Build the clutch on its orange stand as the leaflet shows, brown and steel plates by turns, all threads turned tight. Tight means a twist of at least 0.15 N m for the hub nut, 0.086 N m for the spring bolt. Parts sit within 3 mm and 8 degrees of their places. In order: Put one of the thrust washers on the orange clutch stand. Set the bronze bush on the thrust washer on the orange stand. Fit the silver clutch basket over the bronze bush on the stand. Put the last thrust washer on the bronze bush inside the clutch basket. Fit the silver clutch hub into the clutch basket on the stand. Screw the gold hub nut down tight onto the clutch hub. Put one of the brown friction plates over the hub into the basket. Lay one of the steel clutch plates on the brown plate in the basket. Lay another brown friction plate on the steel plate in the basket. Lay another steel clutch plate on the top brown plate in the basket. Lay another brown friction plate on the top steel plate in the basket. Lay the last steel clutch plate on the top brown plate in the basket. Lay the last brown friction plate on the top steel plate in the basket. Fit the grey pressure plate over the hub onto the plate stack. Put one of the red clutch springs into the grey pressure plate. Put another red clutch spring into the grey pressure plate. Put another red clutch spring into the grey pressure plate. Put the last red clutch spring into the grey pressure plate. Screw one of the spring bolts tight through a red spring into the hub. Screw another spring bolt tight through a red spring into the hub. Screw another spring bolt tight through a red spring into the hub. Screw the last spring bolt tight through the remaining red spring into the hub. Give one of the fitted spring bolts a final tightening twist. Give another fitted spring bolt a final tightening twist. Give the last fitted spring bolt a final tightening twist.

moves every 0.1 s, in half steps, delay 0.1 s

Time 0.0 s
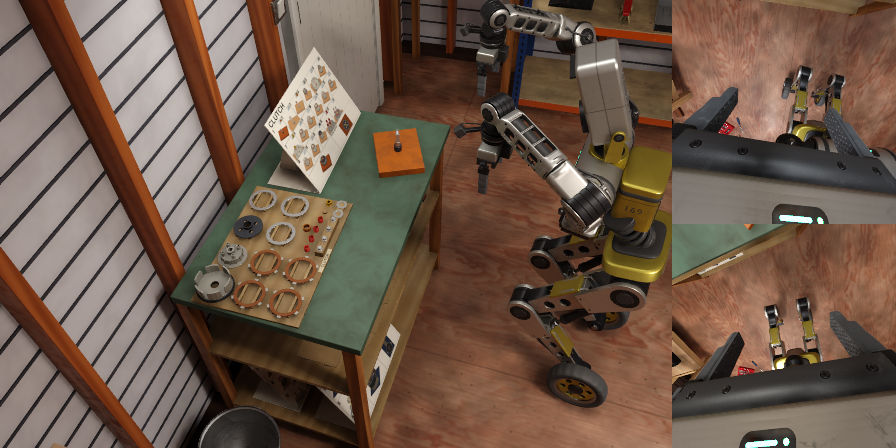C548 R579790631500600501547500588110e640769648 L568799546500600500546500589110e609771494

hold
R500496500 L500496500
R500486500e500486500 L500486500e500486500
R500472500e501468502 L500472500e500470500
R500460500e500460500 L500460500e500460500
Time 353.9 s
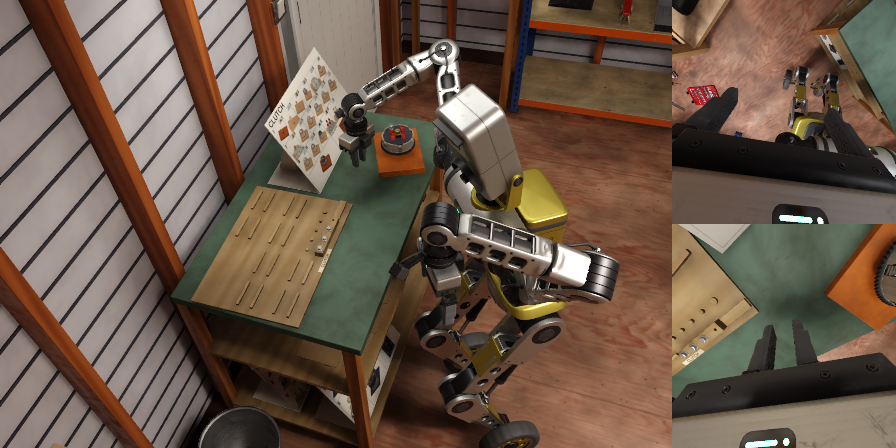C548 R480847614500600500551500586023e543776641 L522766433500600500476500597110e588739421

R459512434500402500500
R459512434499402498500
R460512435499402498500
R460512435498402501500
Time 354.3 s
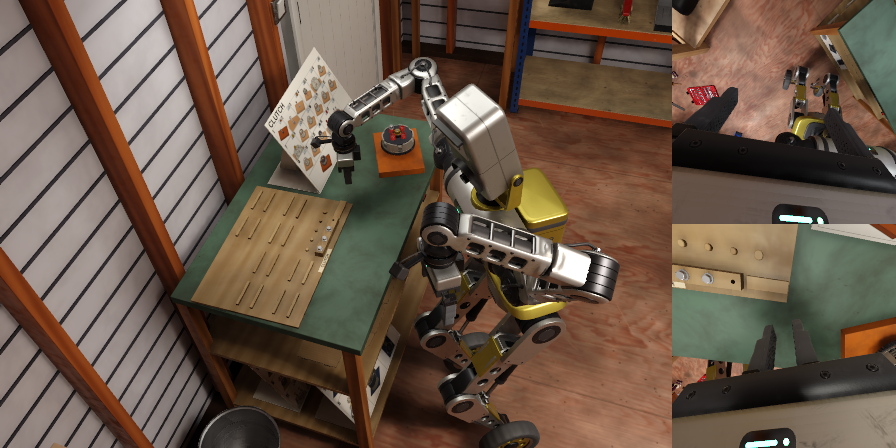C548 R471849600500600500479500598023e527797642 L522766433500600500476500597110e588739421

R460512435498402501500
R461514433500400500500e425594454
R461516433500400500500e429548453
R463526440500402500500e443520461
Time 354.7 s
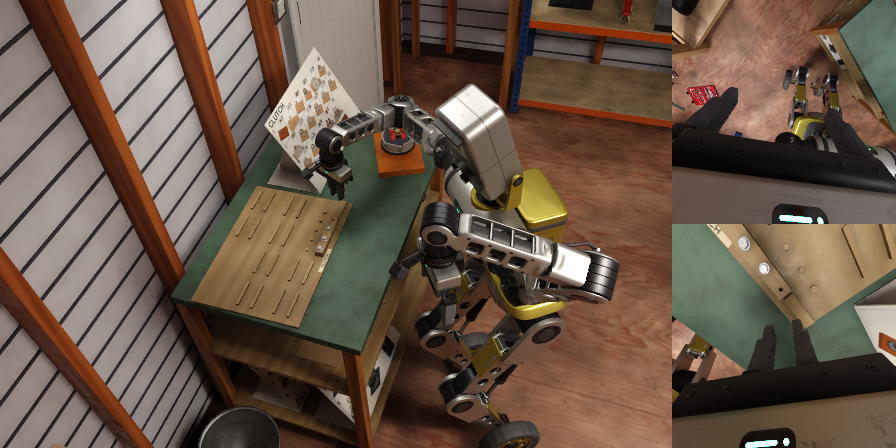C548 R462852585500600500417500556023e510817632 L522766433500600500476500597110e588739421

R468538449498404501500e457516465
R479548464497414499500
R488550479498428501500
R494542490498458501500
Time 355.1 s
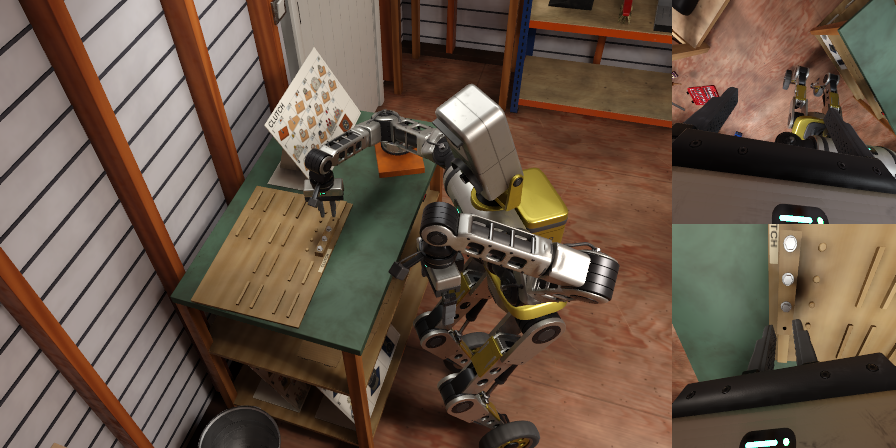C548 R456861575501600500400501491023e504821627 L522766433500600500476500597110e588739421

R498530497500486500500
R500516500
hold
R500500500
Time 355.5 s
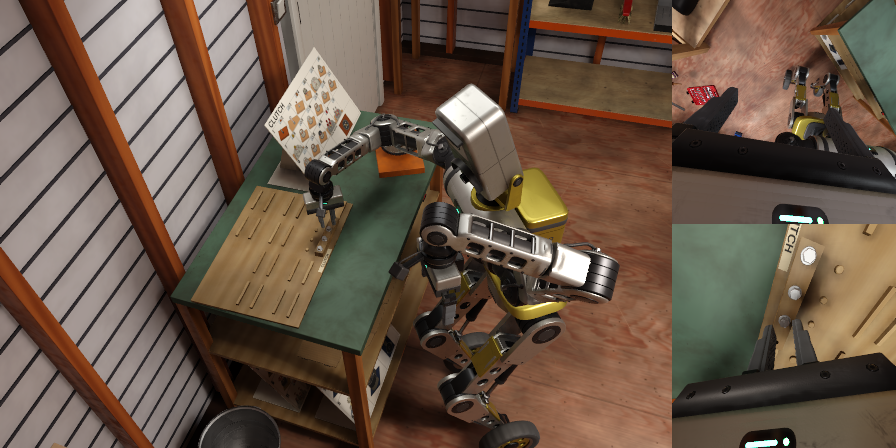C548 R456866574501600500402501479023e504823626 L522766433500600500476500597110e588739421

hold
R500502500e503492501 Le502492496
R500512500500496500500
R500522500498490501500
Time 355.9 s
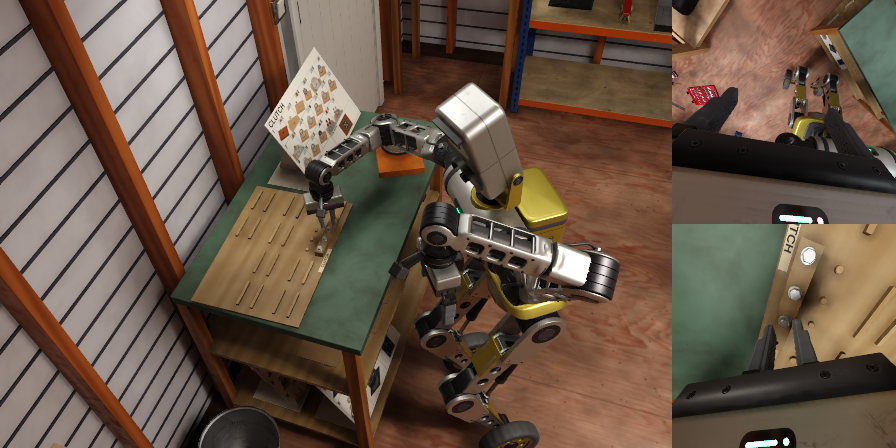C548 R456867574500600500402501478023e504822626 L522766433500600500476500597110e588738421

R499522498498492501500
R500516500
R500510500
hold
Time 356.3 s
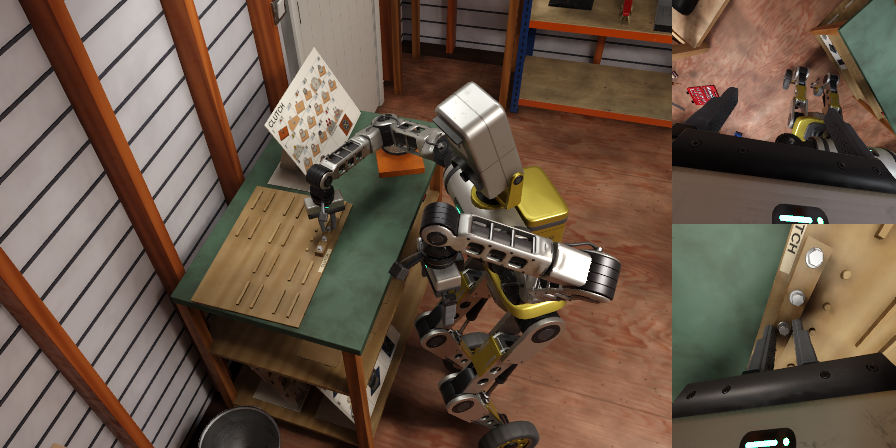C548 R456871574500600500403500475023e505823627 L522766433500600500476500597110e588738421

hold
hold
R500498500500500500484
hold
hold
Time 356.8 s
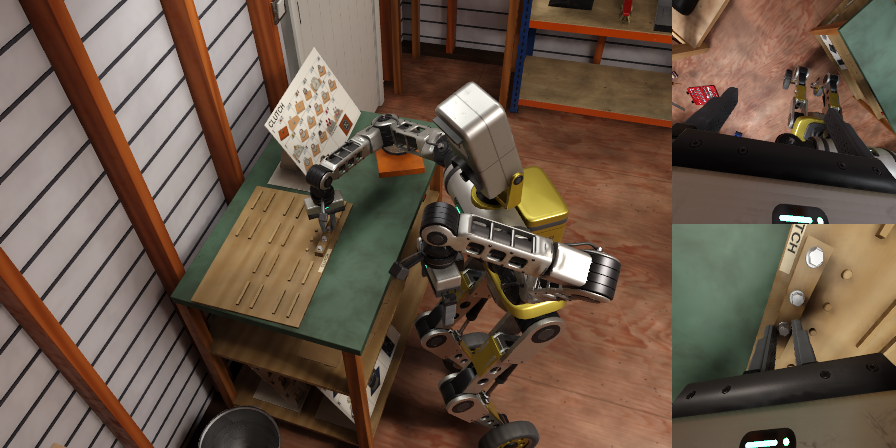C548 R456871574500600500403500475011e505823627 L522766433500600500476500597110e588738421

hold
R500492500
R500478500
R501458502
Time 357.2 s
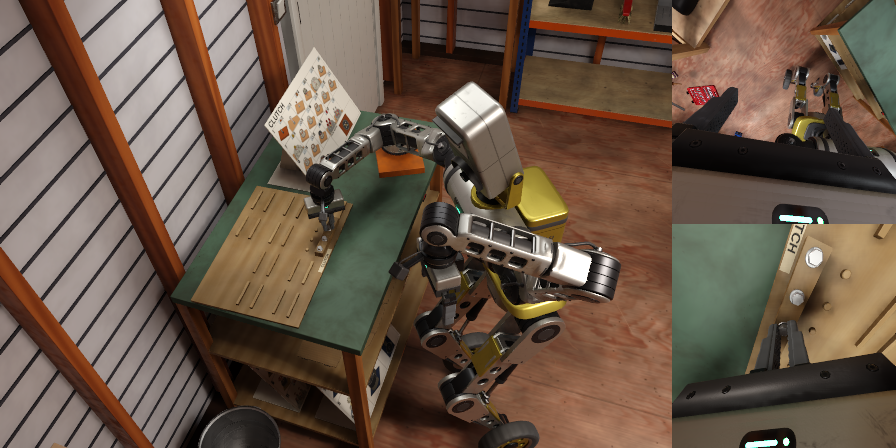C548 R456869574500600500403500475011e505822627 L522766433500600500476500597110e588738421

R506440506500498500500
R519436524500494500500
R540444549500488500500
R555456567500486500500
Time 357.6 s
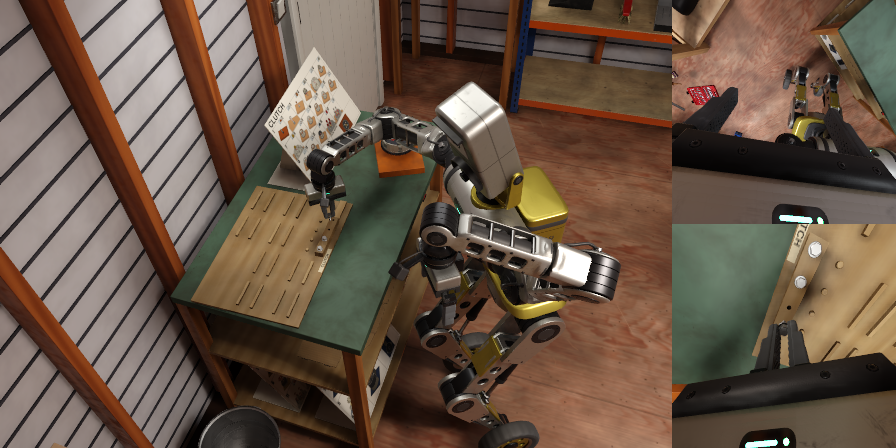C548 R460856580499600500405499470011e509815632 L522766433500600500476500597110e588738421

R560470576499488498500
R561478578499488498500
R562480579500486500500
R564480578500486500500
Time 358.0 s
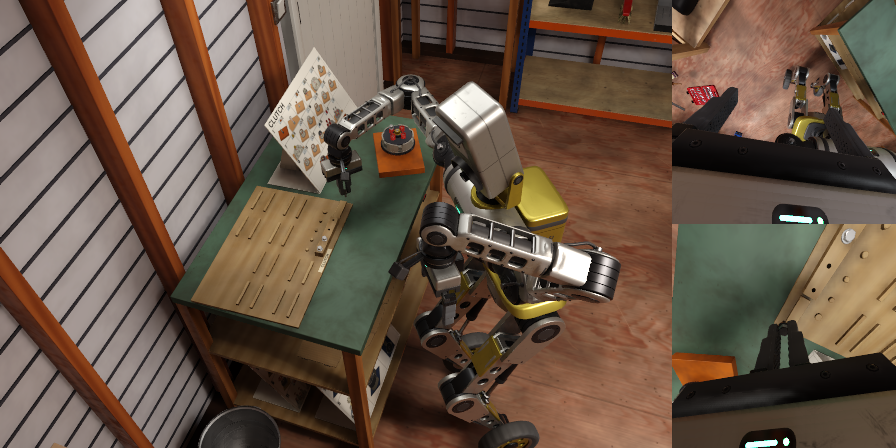C548 R474850597500600500408500460011e530793643 L522766433500600500476500597110e588738421

R564480578500488500500e606398499
R563480581500488500500e600418486
R563480581500486500500e599434479
R563480581500486500500
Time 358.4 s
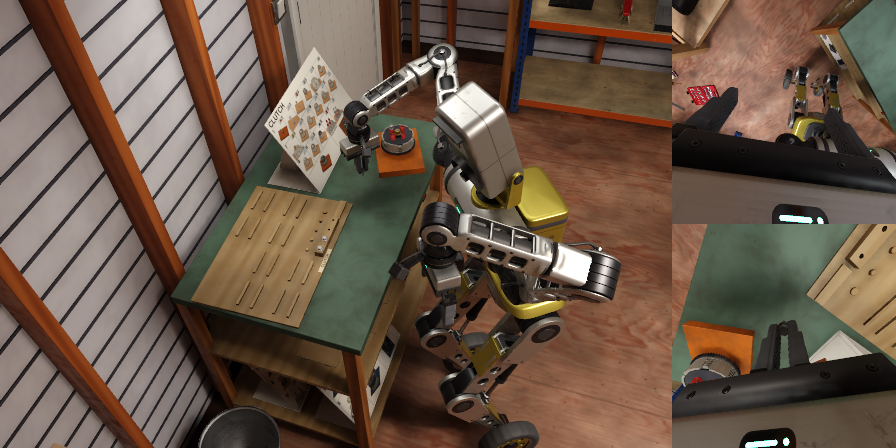C548 R488846615500600500413499451011e553773641 L522766433500600500476500597110e588738421

R562482579500486500500
R562482579502486499500
R564480578502486499500
R564482578500486500500
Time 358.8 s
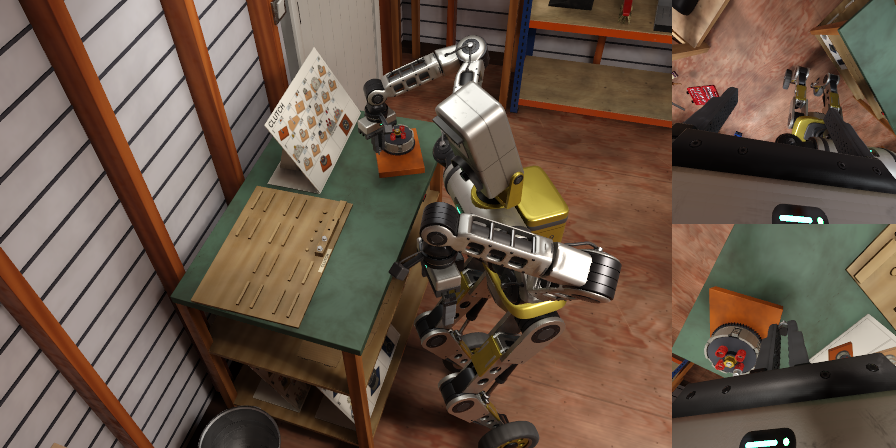C548 R501842632500600500418499442011e571768634 L522766433500600500476500597110e588738421

R561482578500486500500
R557484571502488499500
R551490563502488499500
R542502552502490499500
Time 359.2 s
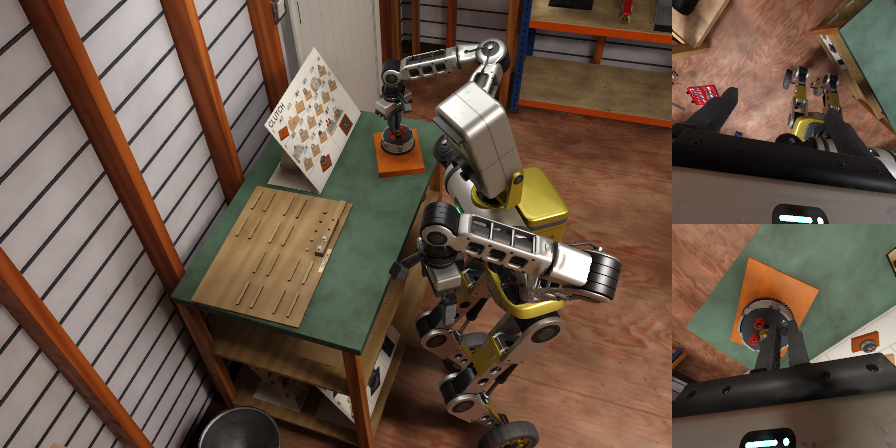C548 R514839648500600500424499435011e582769630 L522766433500600500476500597110e588738421

R531520537502492499500
R518528522
R506528510500498500500
R502520503
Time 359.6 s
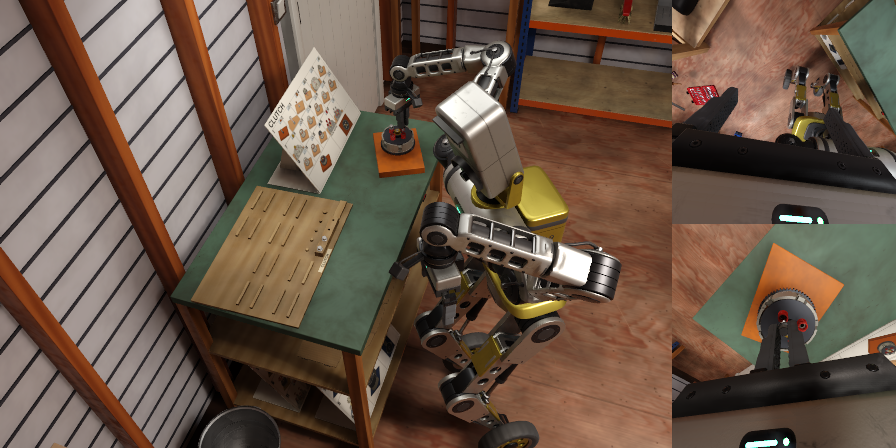C548 R518844654500600500427500432011e584771630 L522766433500600500476500597110e588738421

hold
hold
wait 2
R500502500
hold
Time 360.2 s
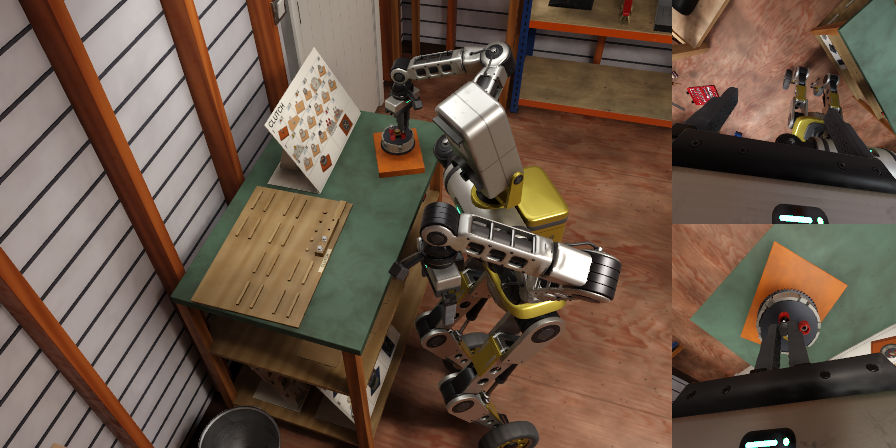C548 R518845654500600500427500432011e584771630 L522766433500600500476500597110e588738421

R500506500
R500510500
R500510500
R500510500
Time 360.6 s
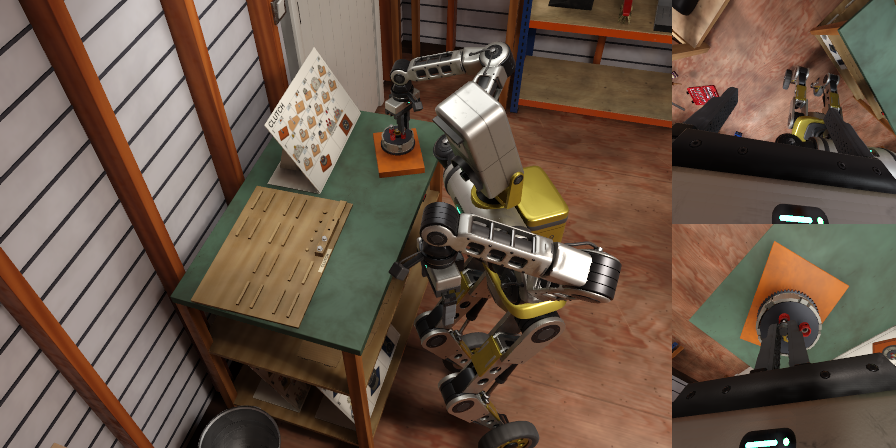C548 R518847654500600500427500432011e583772630 L522766433500600500476500597110e588738421

R500512500
R500512500
R500510500
R500510500
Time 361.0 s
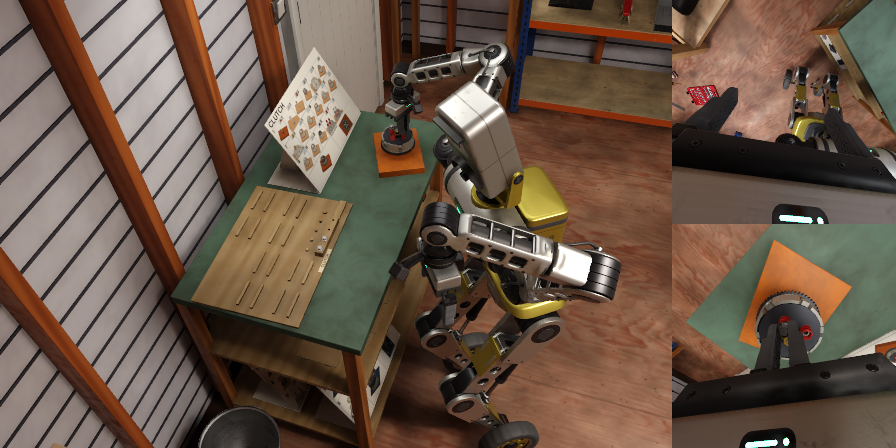C548 R518850654500600500427500432011e583772631 L522766433500600500476500597110e588738421

hold
R500500500
hold
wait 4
R500500500500524500500
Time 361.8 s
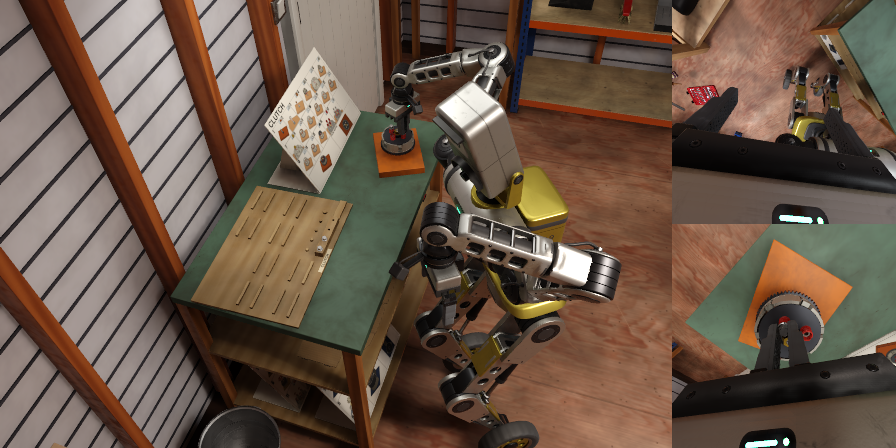C548 R518850654500600500427500432011e583772631 L522766433500600500476500597110e588738421

R499500498500550500500
R499500498500578500500
R499500498500602500500
R499500498500612500500
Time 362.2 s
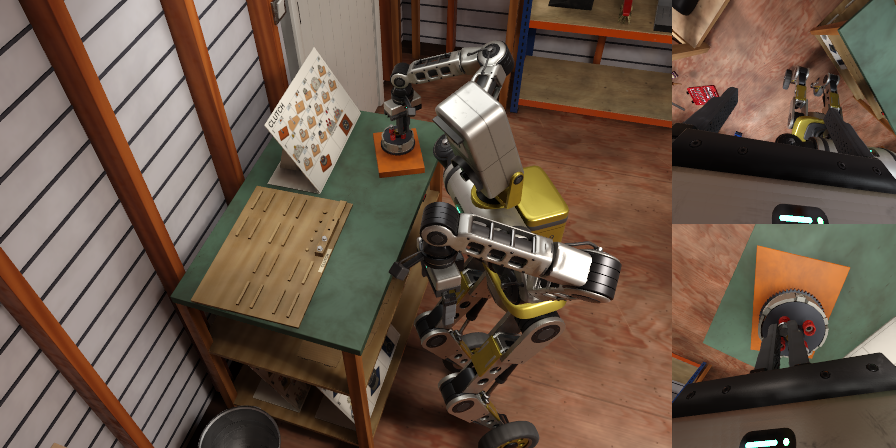C548 R518850654500600500404500471011e581769630 L522766433500600500476500597110e588738421

R499500498499612498500
R499500498499612498500
R498500501500614500500
R498500501500614500500
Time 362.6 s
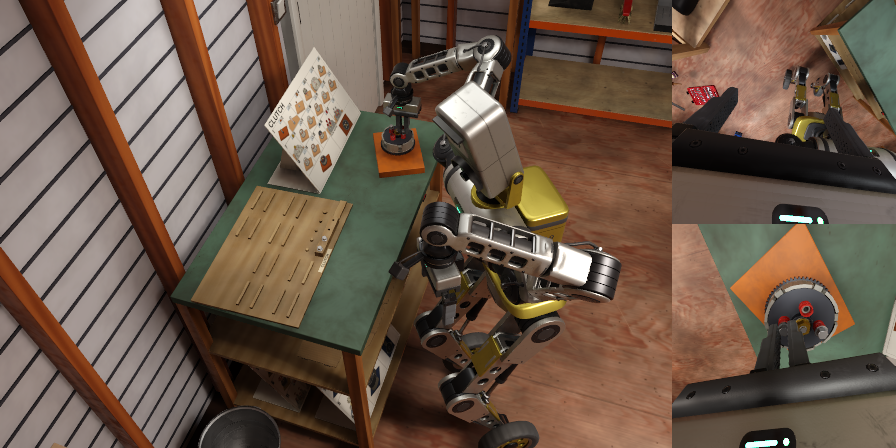C548 R518850654500600500416500554011e578763629 L522766433500600500476500597110e588738421

R498500501500612500500
R498500501500612500500
R498500501499614498500e468464489
R498500501499614498500
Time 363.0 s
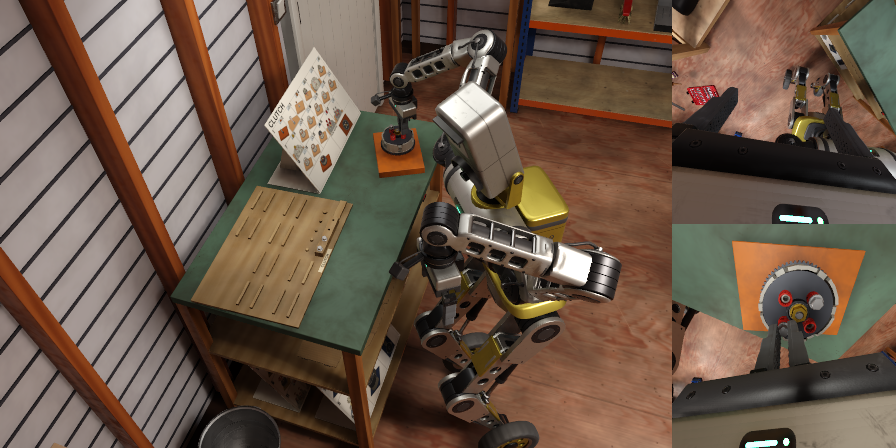C548 R518850654499600500486500599011e572756627 L522766433500600500476500597110e588738421

R498500501502612499500
R498500501502612499500
R498498501500614500500
R498498501500614500500e458466483
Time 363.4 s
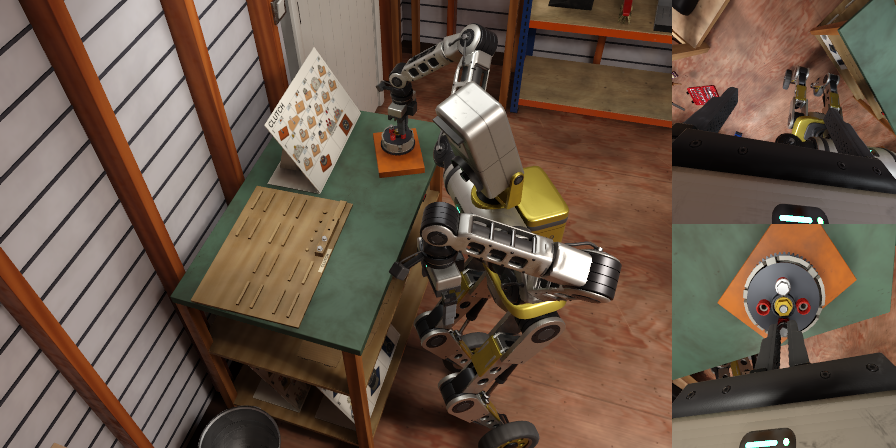C548 R518850654500600500566500575011e565750624 L522766433500600500476500597110e588738421

R498498501500612500500
R498498501502612499500e480486493
R498498501502614499500e496496498
R498498501501614502500e498496497
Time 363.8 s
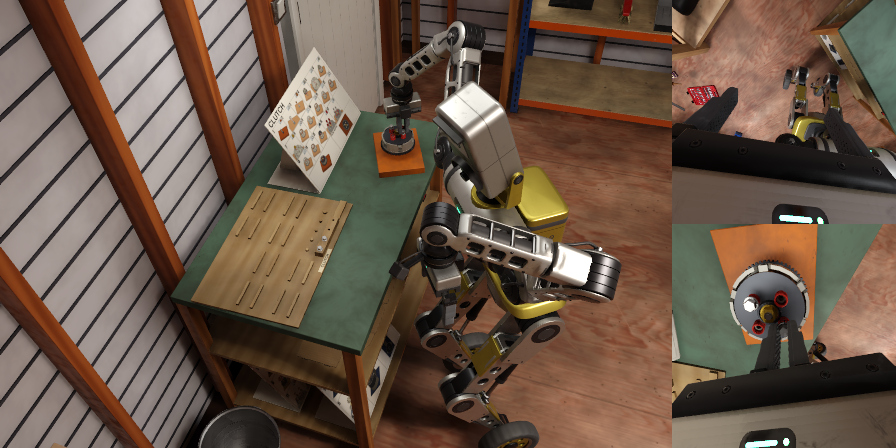C548 R518850655501600500600499498011e559746622 L522766433500600500476500597110e588738421

R498498501501612502500e501498497
R498498501501612502500e502500499
R500500500501614502500e504500500
R498500501502614499500e502500499
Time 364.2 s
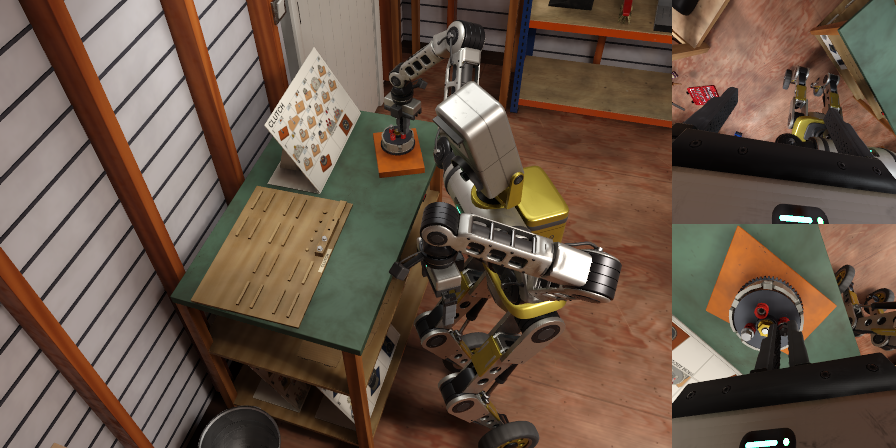C548 R518850654500600499564499423011e559745622 L522766433500600500476500597110e588738421

R498500501502604499500e502500499
R498500501501564502500
R498498501501522502500
hold
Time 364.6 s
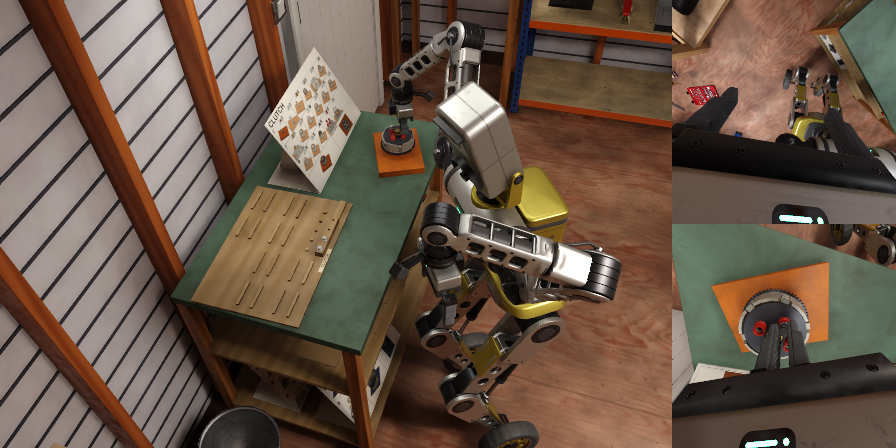C548 R519850654500600500508500400011e558745621 L522766433500600500476500597110e588738421

hold
R498498501500500500510
R498498501500500500507
hold
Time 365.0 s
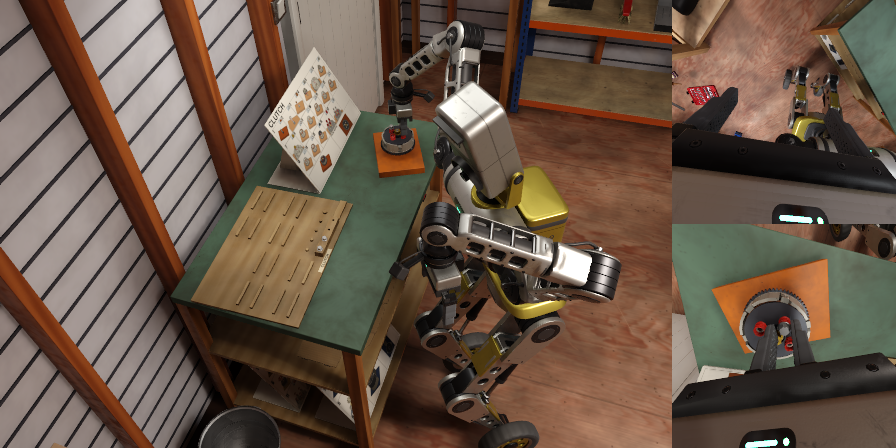C548 R518850654500600500507500400018e558745621 L522766433500600500476500597110e588738421

hold
R501500502500472500500
R500502500500426500500
R502502499500396500500
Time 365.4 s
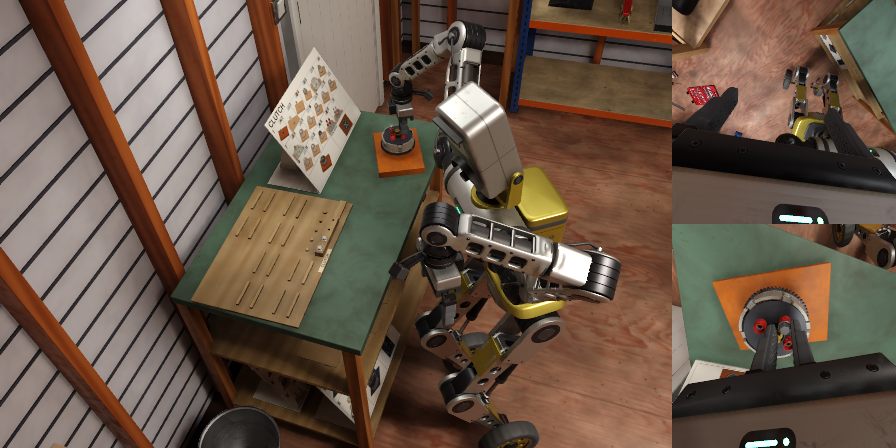C548 R518850655500600500533500405018e562747623 L522766433500600500476500597110e588738421

R502500499500388500500
R499500498500386500500
R497502499500386500500
R500502500500386500500
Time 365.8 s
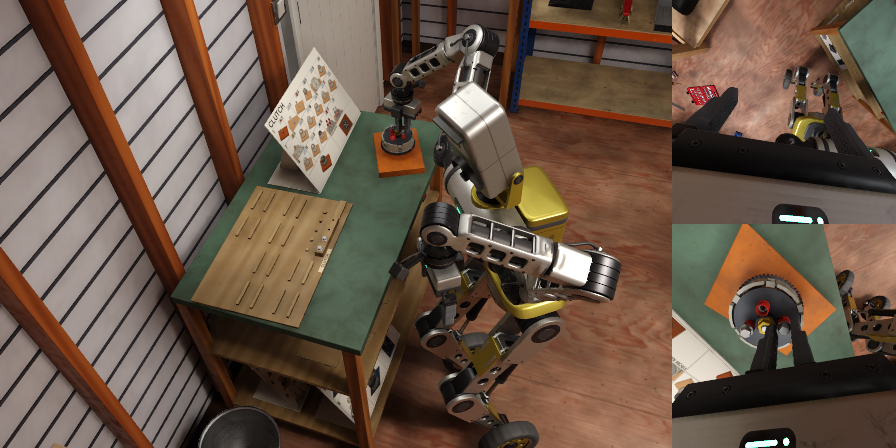C548 R518850654500600500593500464018e571754626 L522766433500600500476500597110e588738421

R500500500499386498500
R500500500499386498500
R500500500500386500500
R502500499498386501500
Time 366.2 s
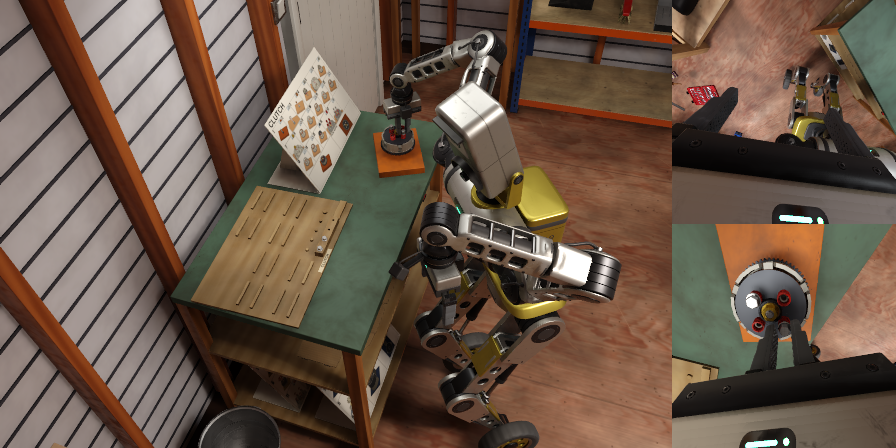C548 R518850654500600500588500548018e577762629 L522766433500600500476500597110e588738421

R500500500498386501500
R500500500500386500500
R500500500500386500500
R500500500500386500500
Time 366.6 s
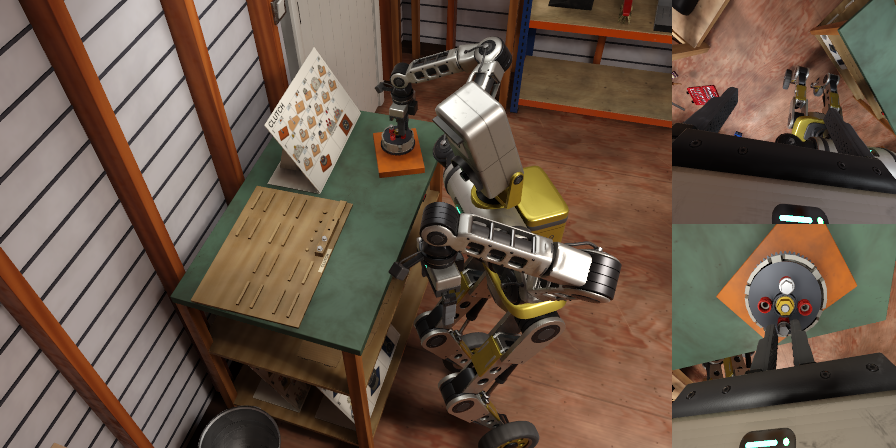C548 R518850654500600500520500598018e581768630 L522766433500600500476500597110e588738421

R500500500500386500500
R499500498500384500500
R500500500500384500500
R500500500500386500500
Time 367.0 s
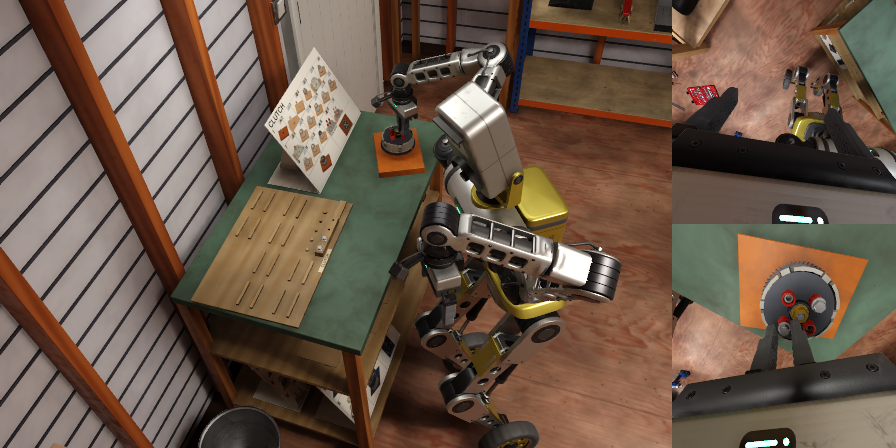C548 R518850654500600500437500578018e583773631 L522766433500600500476500597110e588738421

R500500500500386500500
R500500500498386501500
R500502500498386501500
R500502500500386500500
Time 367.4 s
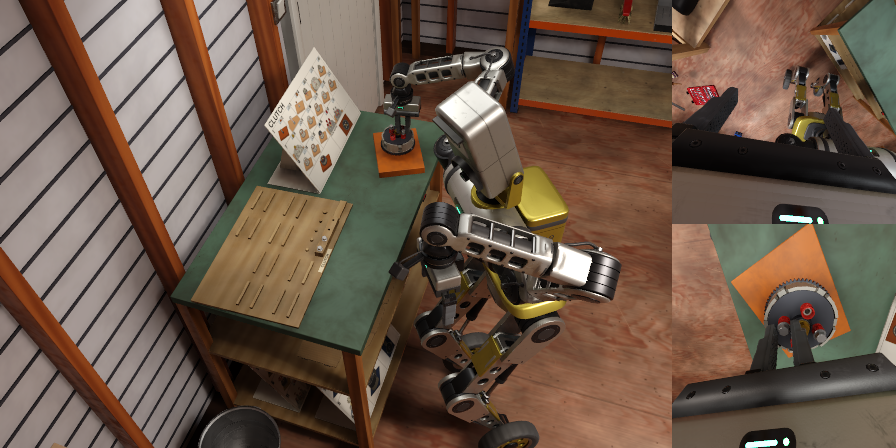C548 R518850655500600500400500503018e584778632 L522766433500600500476500597110e588738421

R500500500500386500500
R500500500500410500500
R500500500500458500500
R499500498500490500500
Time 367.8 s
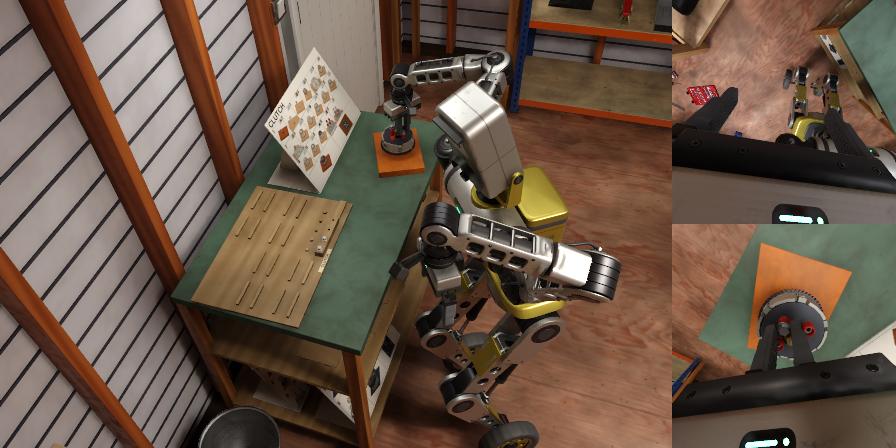C548 R518850654500600500417500444018e585780633 L522766433500600500476500597110e588738421

hold
R500500500
R500500500500500500489
hold
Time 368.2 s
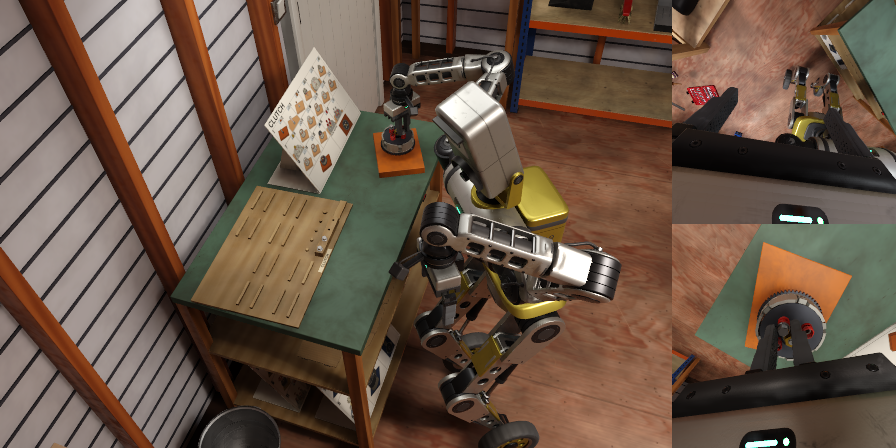C548 R518850654501600500417501444012e585780633 L522766433500600500476500597110e588738421

hold
hold
R500500500498526501496
R500500500500572500500
R500500500500604500500e499490498
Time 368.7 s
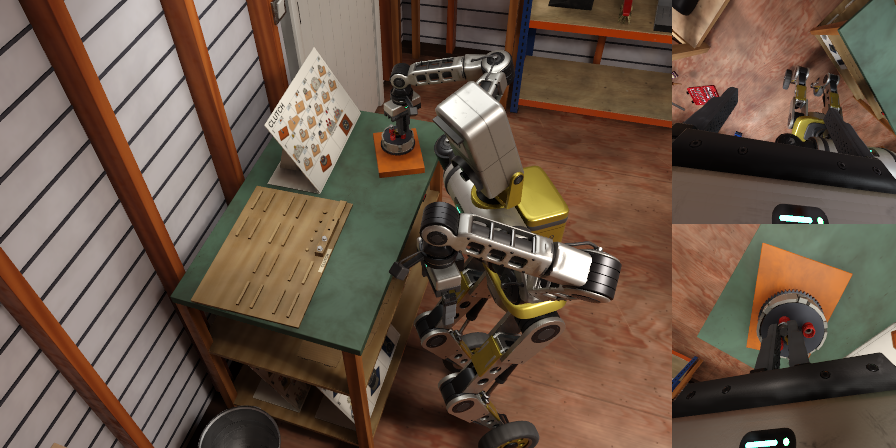C548 R518850654500600500410500457011e585778632 L522766433500600500476500597110e588738421

R500500500500612500500
R500500500502614499500
R500500500502614499500
R500498500500614500500
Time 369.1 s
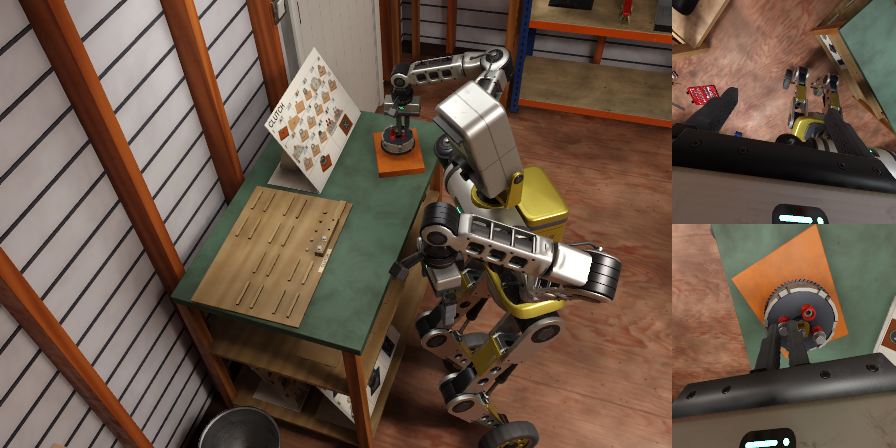C548 R518850654500600500408500540011e584775632 L522766433500600500476500597110e588738421

R500498500500614500500
R500498500500614500500e491482496
R500498500499614498500
R500498500499614498500
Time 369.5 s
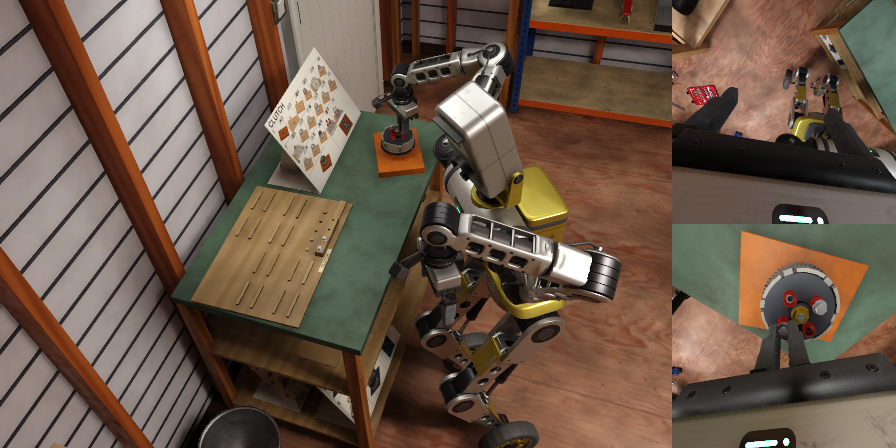C548 R518850654499600500471500596011e582770631 L522766433500600500476500597110e588738421

R500498500502614499500
R500498500502614499500
R500498500500614500500
R500498500500614500500
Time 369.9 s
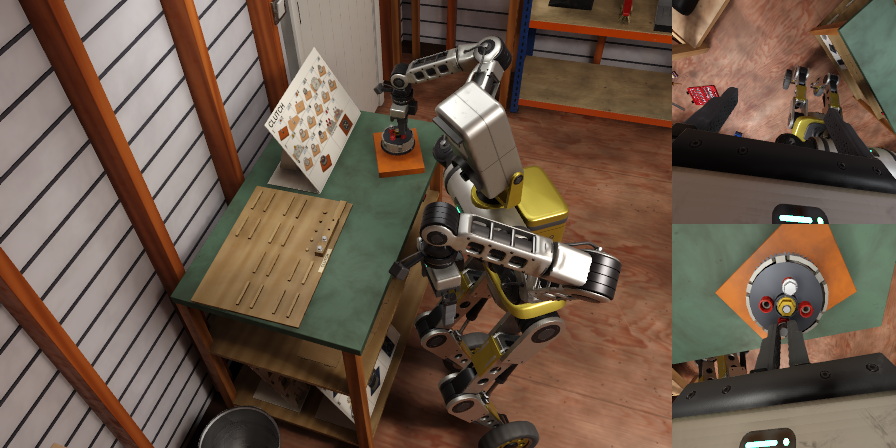C548 R518850655500600500554500584011e578764629 L522766433500600500476500597110e588738421

R500498500500614500500
R500498500500614500500
R500498500500614500500
R500498500500614500500
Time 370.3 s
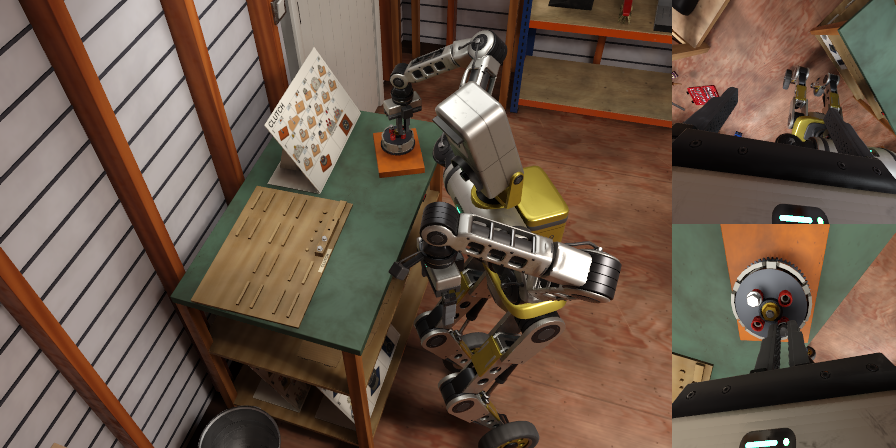C548 R518850654500600500599500513011e573757627 L522766433500600500476500597110e588738421

R500498500500614500500
R500496500500614500500
R498496501500614500500
R498496501500614500500
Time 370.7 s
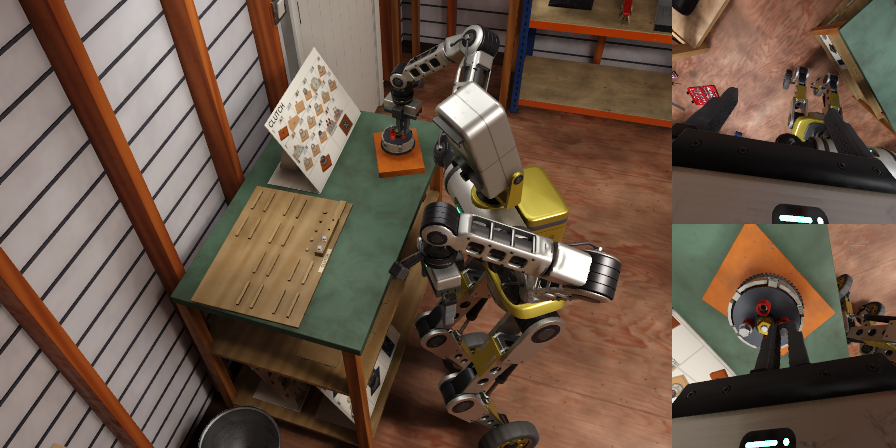C548 R518850654500600500574500432011e566750624 L522766433500600500476500597110e588738421

R498496501502614499500
R498496501502588499500
R498496501500540500500
R498496501501510502500
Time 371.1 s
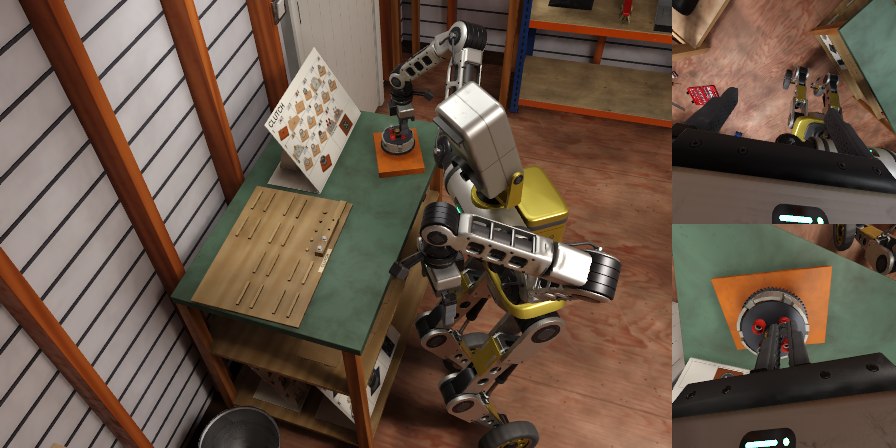C548 R518850654500600500511500401011e559746622 L522766433500600500476500597110e588738421

hold
hold
R498496501500498500510
R498496501500498500507
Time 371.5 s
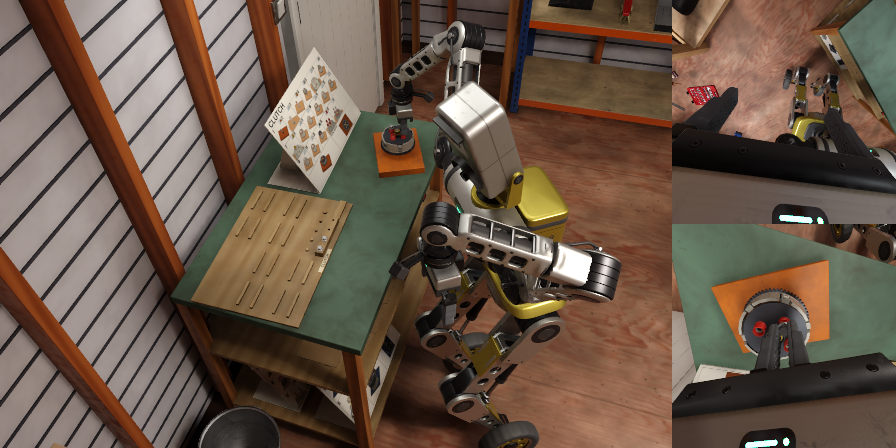C548 R518850654500600500509500400011e559746622 L522766433500600500476500597110e588738421

hold
hold
R500502500500486500500
R500500500500464500500
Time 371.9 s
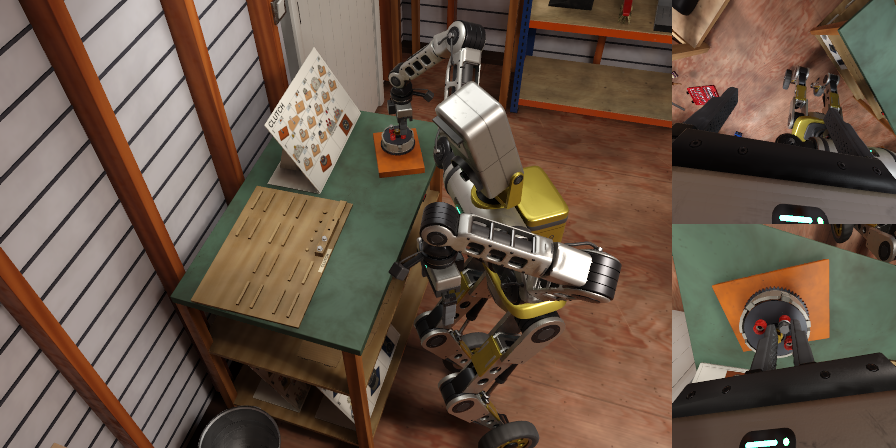C548 R518850655500600500511500401018e560746622 L522766433500600500476500597110e588738421

R502500499500436500500
R502500499500408500500
R502502499500390500500
R500502500500384500500
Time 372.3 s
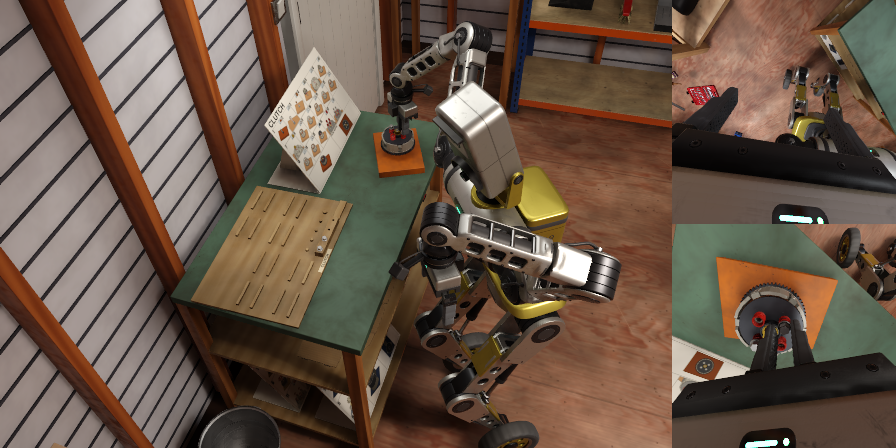C548 R518850654500600500563500422018e567751625 L522766433500600500476500597110e588738421

R500500500499384498500
R500500500499386498500
R500500500500384500500
R500500500500384500500
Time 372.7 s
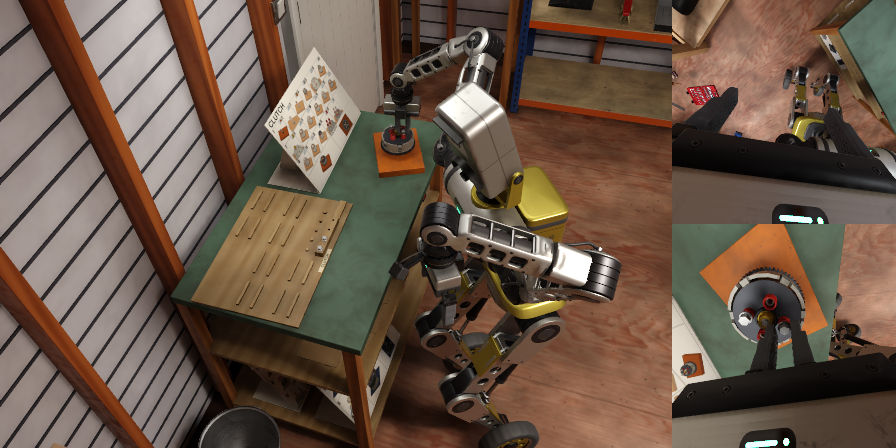C548 R518850654500600500600500499018e575759628 L522766433500600500476500597110e588738421

R500500500500384500500
R500500500498384501500
R500502500498384501500
R500502500500384500500
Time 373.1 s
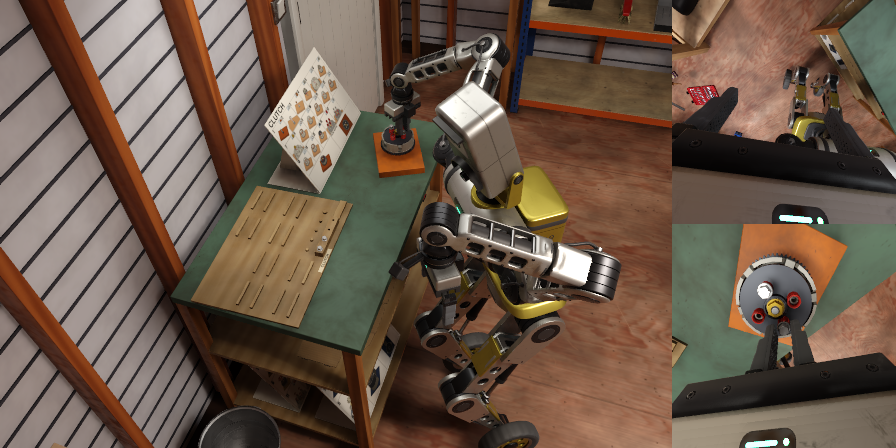C548 R518850655499600500564501577018e580766630 L522766433500600500476500597110e588738421

R499500498500384500500
R499500498500384500500
R500500500500384500500
R500500500500384500500
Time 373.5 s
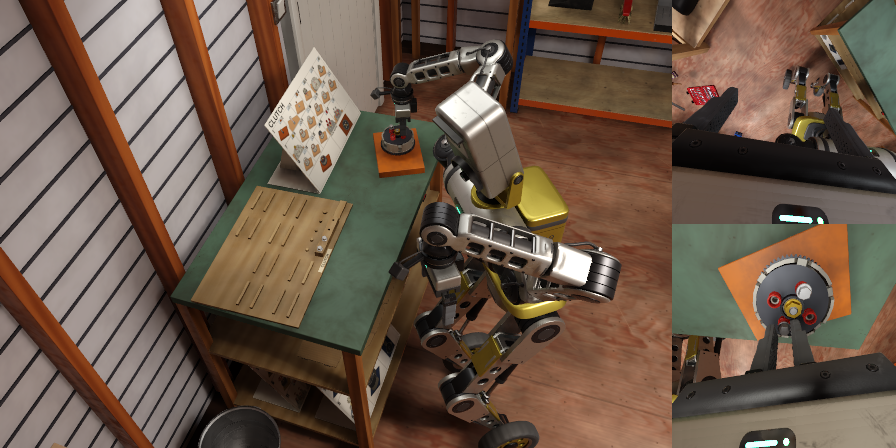C548 R518850654500600500481500598018e582772631 L522766433500600500476500597110e588738421

R500500500500384500500
R502500499500384500500
R500500500500412500500
R500500500500458500500
